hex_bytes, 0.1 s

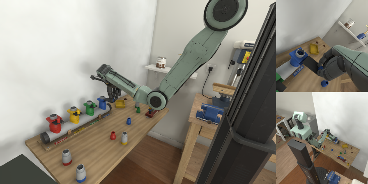R -140 428 852, 1 100 0, 40 -1 92, 6, tips 19 44 149, 31 70 149, 8 69 149, -14 52 68. Base. Camera 610, 4 38 92, 99 -10 0

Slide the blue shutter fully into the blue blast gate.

8077F683E7E47E2817FFF800800800800800800800800800800800800800800800
